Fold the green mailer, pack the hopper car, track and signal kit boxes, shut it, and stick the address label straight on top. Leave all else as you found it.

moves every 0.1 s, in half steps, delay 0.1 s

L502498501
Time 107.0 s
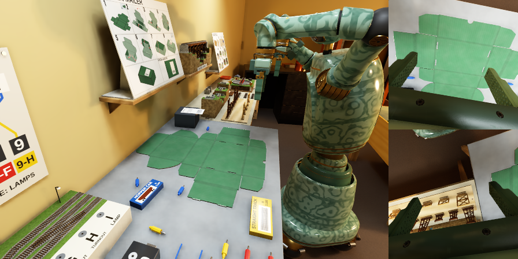C524 R608550527500600500462500408110e627507596 L566554446500600500463500407110e628498409

R502494501 L502494501
R504482499e513472497 L502482499e504482501
R505466497e524450494 L504466499e506464500
R507452498501500502500e529438493 L507452498501500502500e508450502
R504446499e529440493 L505446497e509444506
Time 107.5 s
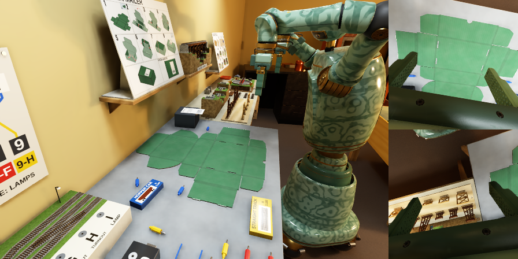C524 R608545527499600500462500408110e630501596 L566549446500600500462500407110e629494410

R500448500e527442493 L500448500e507446506
R500456500e520450495 L499456502e501452504
R500456500e518454495 L500456500e501454502
R500458500e518454495 L502456499e501454502
R502458501e518454495 L502458501e499456502
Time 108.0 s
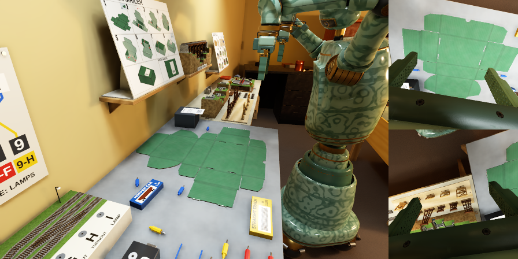C524 R609532527499600500462500408110e637487593 L567536446499600501462501407110e630480411

R500458500e516456496 L500458500e499456502
R500458500498500499500e514456495 L498460499e498456501
R500462500e514456495 L500462500e496458501
R498468501e512458495 L499468502500500500500e494460500
R498480501e507470496 L499480502e494470500
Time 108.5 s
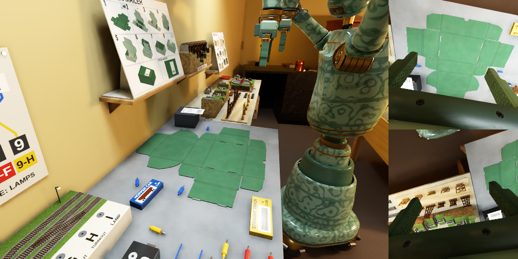C524 R608521527499600500462499408110e641475592 L566525446499600501462500407110e630468411

L498494501500500500500e494488498
Le496500499
L500498500
L502496499500500500500
R502498501
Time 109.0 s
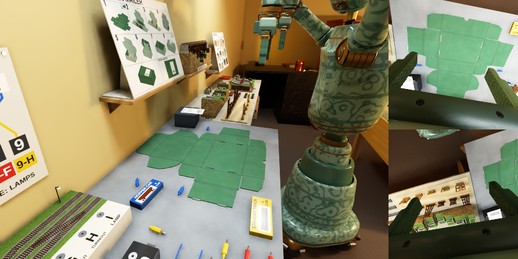C524 R608520527499600500462499408110e642471592 L566524447500600501462500407110e629464411

hold
R500500500501500498500 B500503500
B500508501
B499513501
R501498496 B499518501
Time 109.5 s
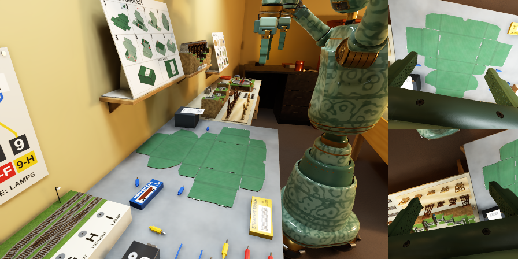C524 R607520526500600500462500408110e641471590 L565524445500600500462500407110e629464410

B499522501
B499526502
B498531502
B498535502
B498538502
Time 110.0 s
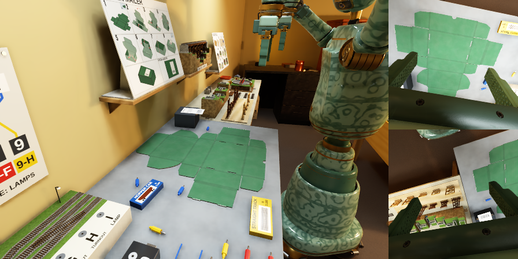C524 R603520512500600500462500407110e636471578 L561524431500600500463500407110e625464398

B498541502
B497545503
B497547503
B498548503
B498550503
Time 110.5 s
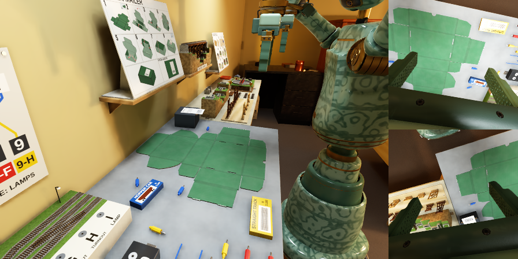C524 R595520489500600500463500407110e629471556 L555524407500600501464500407110e619464376

B497551503
B497553503
B497552504
B497553503
B497552503
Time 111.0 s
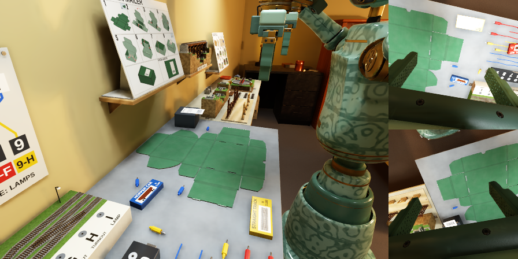C524 R586520461500600500465500407110e619471529 L547524379500600501465501406110e612464349

B497551503
B498548503
B498547503
B498544503
L501498502 B498542503
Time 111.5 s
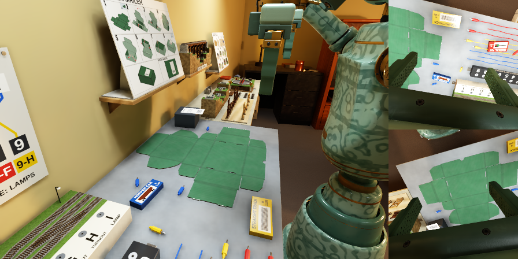C524 R578520436500600500466500406110e610471503 L540524353500600500466500406110e605464323

B498538502
B498536502
B498532502
B498527502
B499522501
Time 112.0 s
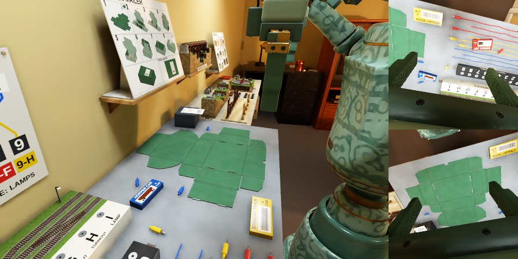C524 R573520416500600500466500406110e604471484 L535524333500600501467501406110e600464303

B499519501
B499514501
B500509501
hold
hold
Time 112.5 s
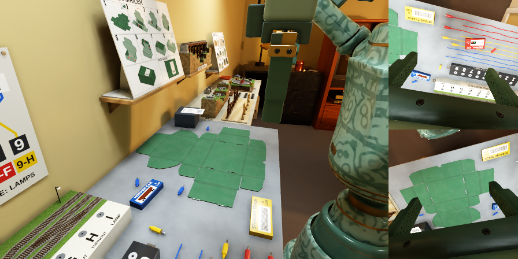C524 R570520408500600500467500406110e601471475 L533524325500600501467501406110e598464294

hold
hold
hold
hold
hold
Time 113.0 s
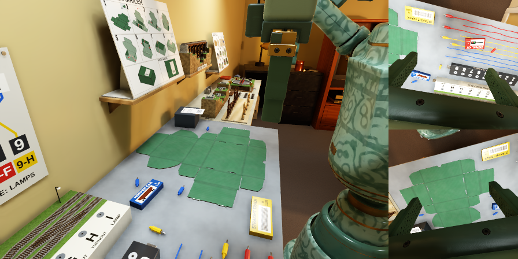C524 R570520409500600500467500406110e601471475 L533524326500600501467500406110e598464294

hold
hold
L501502496502498501500
L502508492506496500500
L505512489513496499500e505532468
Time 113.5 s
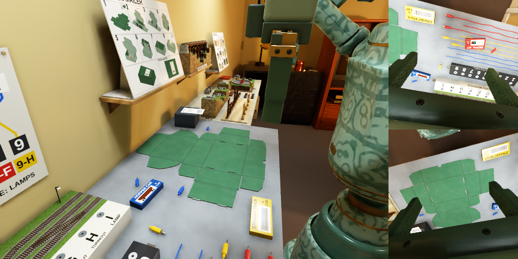C524 R570520409500600500467500406110e601471475 L533524325500600502468501405110e598464294

L506518487515496500500e503544457
L504524486519494499500e502554453
L505530491521494498500e500564452
L502538499524494496500e499578452
L502544507526496497500e492590454
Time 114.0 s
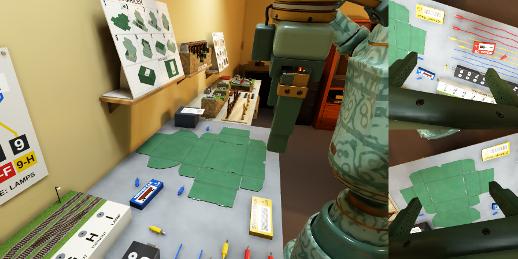C524 R571520409500600500467500406110e601471475 L534531322501598518473518405110e599477283

L501548521530498496500e486600459
L499550535530502496500e477606469
L497552551533506494500e468620479
L492550566531508494500e456624494
L490548582529510493500e447624511
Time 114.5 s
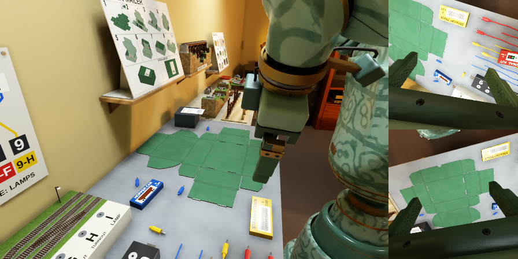C524 R571520409500600500467500406110e601471475 L533544331505589545473545415110e594504273

L489548594524510494500e438616531
L481556601517508490500e432604546
L473570600504504486500e423590564
L464586600490500485500e418574579
L464592602476498487500e417556593
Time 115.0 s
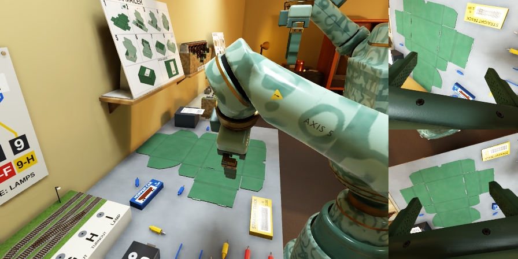C524 R570520409500600500467500406110e601471475 L527560356517581556473559424110e577534283

L468584603469500494500e421536601
L475570601463500500500e426518604
L476556595461502508500e434504604
L477540583463502515500e445492597
L479526571466502520500e455484589
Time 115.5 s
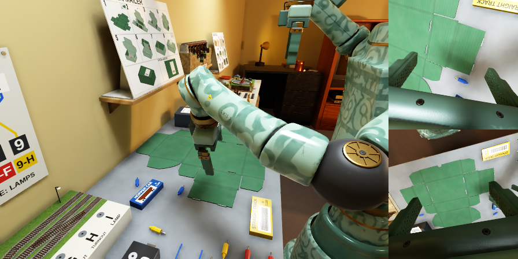C524 R570520409500600500467500406110e601471475 L519580383520594529473533410110e556542310

L479516561468502520500e466478578
L479506546471500521500e473476567
L482502535478500519500e481478553
L487498525483500516500
L491496516491500512500
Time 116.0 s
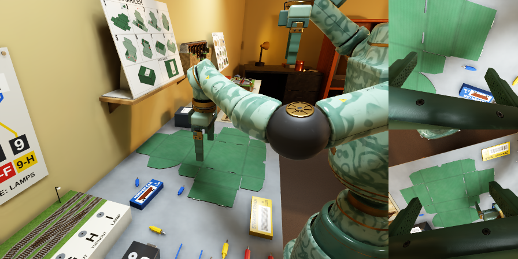C524 R570520409500600500467500406110e601471475 L514583397504600503469504405110e546537331

L496498507
L498500499499500502500
L501500498
hold
hold
hold
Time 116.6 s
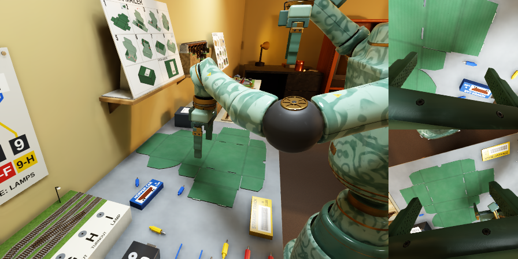C524 R570520409500600500467500406110e601471475 L513582398500600500469500405110e546536334

hold
hold
L502498499
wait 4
R502500499498502499500
R504502495493506496500
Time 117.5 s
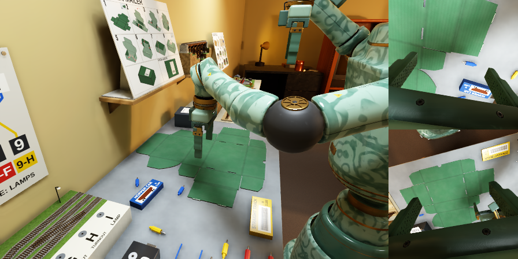C524 R570520409500600500466500406110e601471475 L513582398500600500469500405110e546536334

R506502491489510493500e499506512
R508502488484514489500e501504513
R511502484480520488500e499508518
R512500480476526483500e497514526
R513498476471530478500e496518530
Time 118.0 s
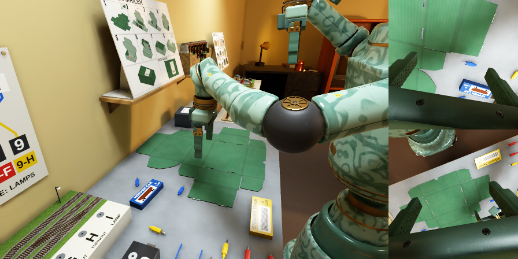C524 R572521406507599486454491412110e600473478 L513582398500600500469500405110e546536334

R514494473468536475500e497520532
R512488470465542468500e498524537
R511478468461548460500e497530541 L500498500
R505468466459554454500e499532543
R496458468457560445500e501536548
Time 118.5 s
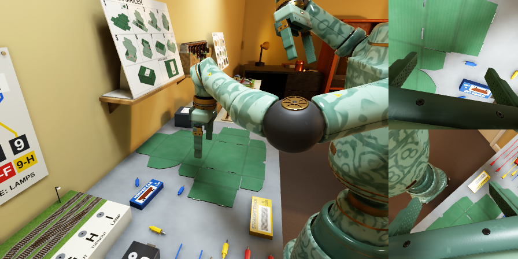C524 R575517398522584450421485440110e599478486 L513582398500600500469500405110e546536334

R487448472455564436500e503540551
R472440480454568425500e507540552
R455434492453572415500e509544552
R436434507451572406500e511548553
R418436526450572395500e514552554
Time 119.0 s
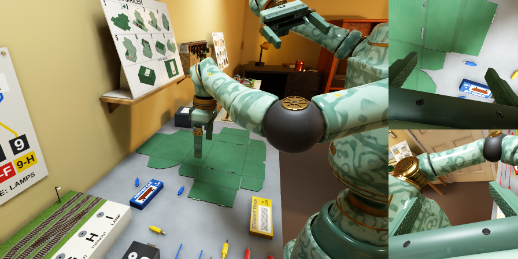C524 R567503393518539410406534496110e601488499 L513582398500600500469500405110e546536334

R398446547448572386500e518554555
R382466569444570377500e521554551
R373492592441568372500
R370524614439566367500
R373558631435566366500
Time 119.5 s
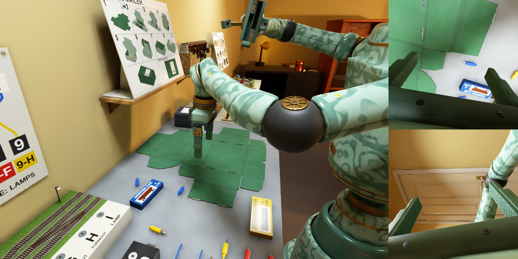C524 R538495410469494405492600496110e606500512 L513582398500600500469500405110e546536334

R382592644431568365500
R401622649432570370500
R426642644437570379500
R449652633447570390500
R472646617460566404500e510538509
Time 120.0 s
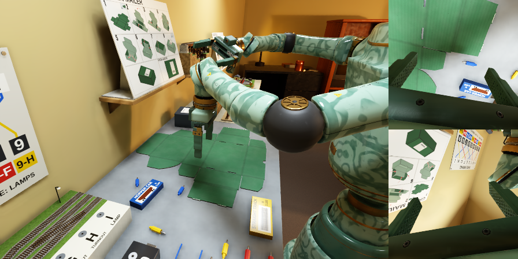C524 R512524448419516444558534426110e614513522 L513582398500600500469500405110e546536334

R492632597473560418500e503532503
R508618583483554427500e495528496
R522606572490550431500e491524494
R532592558495542436500e485522488
R540582550497538441500e487522488
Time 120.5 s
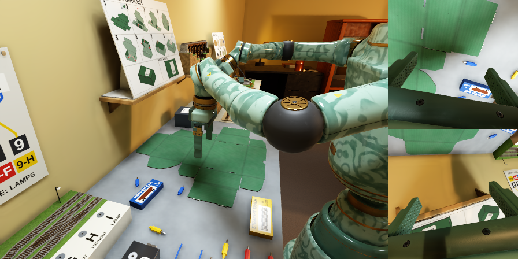C524 R513557472427565478518486403110e615522523 L513582398500600500469500405110e546536334

R547572542500532446500e487520488
R553562535502528449500e489518489
R556554530501524451500e489518489
R555544525502520455500e489518489
R554536523505516460500e491518489
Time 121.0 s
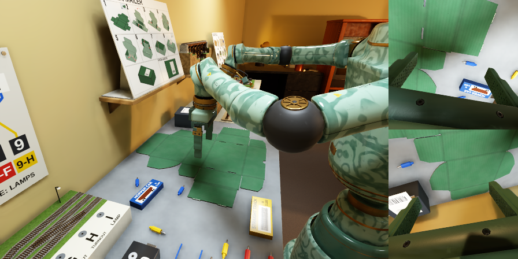C524 R527574482461592492483485403110e612527520 L513582398500600500469500405110e546536334

R549528519506512464500e492514490
R545522516505510468500e492514490
R540518513503508472500e494512492
R532514511502506476500e494510492
R526510511503504480500e494510492
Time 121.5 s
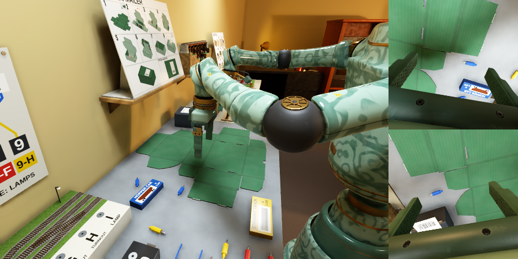C524 R539581486488599498470495405110e611531518 L513582398500600500469500405110e546536334

R523506508504502485500e497508495
R519504505503500490500e499506498
R514502504502500492500e499504498
hold
R502500501
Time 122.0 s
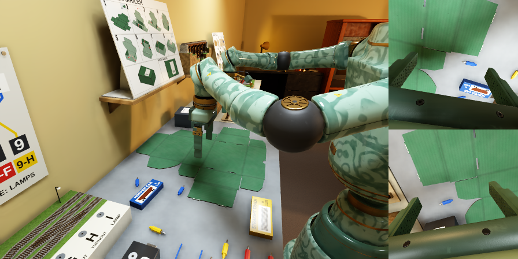C524 R543582488500600500469500405110e610533517 L513582398500600500469500405110e546536334

hold
hold
R478530496498500499460 L485532517502502501460
R455562490496500501460 L470564535502502499460
R443580489493502502460 L462580541505500497460
R443576489493502502500 L464576542
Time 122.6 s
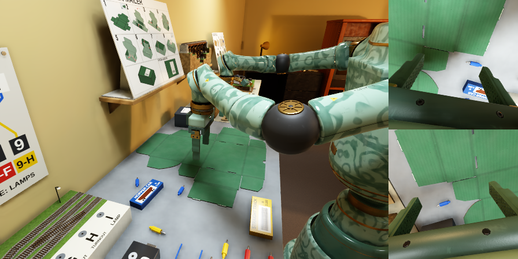C524 R539589487500600499469499405110e607537513 L510589401501600501468501405075e546540339

R451566491495500505500 L470566535504500499500
R461552491496500505476 L475552531506500500500
R476532496 L485532517
hold
L500498500
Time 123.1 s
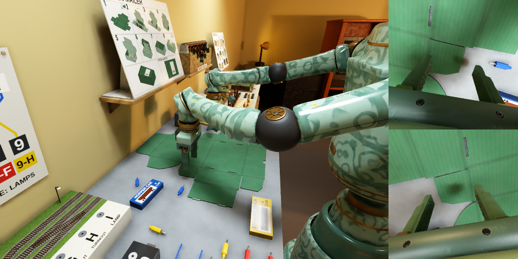C524 R528605485499600494468494405066e599544500 L502605410503600505468506405066e548546353

R502498499
R502504501 L502504501
R503526503 L503526503
R507548506 L505546504
R507552506 L507550504
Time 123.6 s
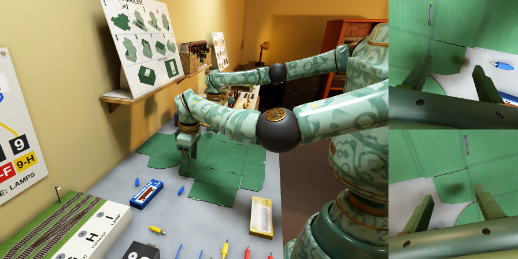C524 R528607485499600494468494405066e600545500 L502607410502600505468506405066e549547353

R505540505 L505540505
R504526501500498500500 L503524503
R502512499 L502510501
R501506498 L502506501
R500506500
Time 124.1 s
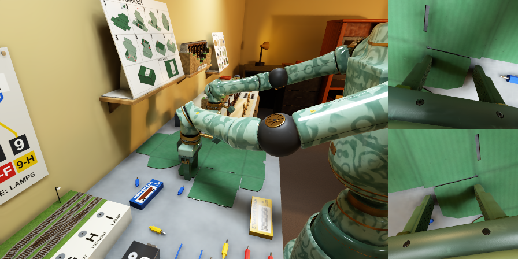C524 R529616486499600494469494405066e600549498 L503615411502600505468506405066e551551356

R500508500
R500506500
hold
R500506500498500501500
hold
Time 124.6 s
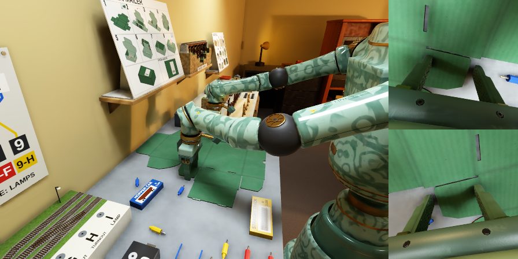C524 R529616486499600495469495405066e600549498 L503615411501600505468505405066e551551356

R500504500
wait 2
R498504493 L503502505
R497502489 L504500509
R495502486 L505500512
R495502486 L505500512
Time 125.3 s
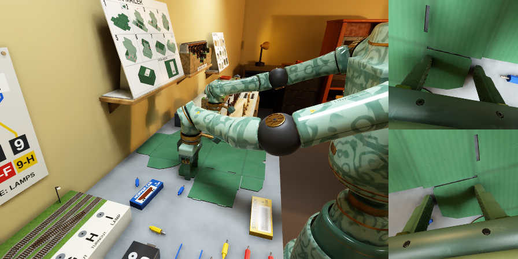C524 R529616486499600495469495405067e600549498 L503615412501600505468505405067e551551356

R496500491 L502498507
R498496493 L501496504
R500490494 L501490502
R500482494 L503482505
R498472491 L504472507
